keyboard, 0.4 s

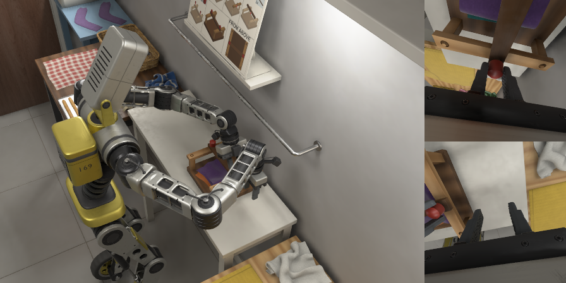R 156 1323 1093, 0 100 0, 47 0 -88, 46. L 113 1347 1208, 22 89 -40, 88 0 48, 25. Base. Camera 1485, 1 70 71, 100 -1 0

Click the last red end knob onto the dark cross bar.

L> f5 x25
